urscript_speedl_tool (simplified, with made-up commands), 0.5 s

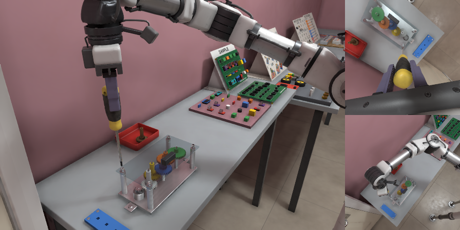R -121 217 504, 3 100 1, 23 1 -97, 33. Base. Camera 1275, 0 44 90, 100 -1 0

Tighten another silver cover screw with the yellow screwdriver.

speedl(in_tool([0.001, 0.004, 0.000, 0.06, 0.00, -2.17]), a=5)
rq_move(200)
set_base([0.000, 0.000, 0.000])
